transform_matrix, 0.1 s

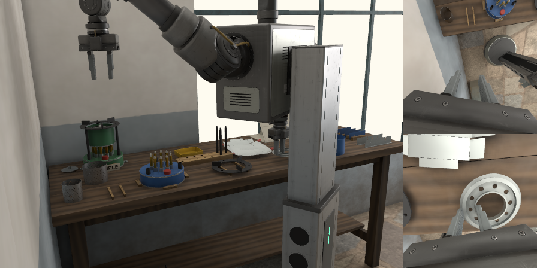R 218 -500 53, 0 0 -100, -37 -93 0, 29. L 429 349 495, 0 0 -100, -80 -61 0, 41. Base. Camera -462 1057 582, 58 -78 -25, -81 -59 -3
right matrix: 0.929 -0.371 0.004 0.218 -0.371 -0.929 0.000 -0.500 0.004 -0.002 -1.000 0.053; gripper: 0.029
left matrix: 0.605 -0.796 0.002 0.429 -0.796 -0.605 0.004 0.349 -0.002 -0.004 -1.000 0.495; gripper: 0.041
base: 0.000 0.000 0.000

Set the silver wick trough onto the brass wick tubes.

right matrix: 0.944 -0.330 0.004 0.249 -0.330 -0.944 0.001 -0.451 0.004 -0.002 -1.000 0.068; gripper: 0.000
left matrix: 0.605 -0.796 0.001 0.431 -0.796 -0.605 0.003 0.350 -0.002 -0.002 -1.000 0.494
base: 0.000 0.000 -0.001
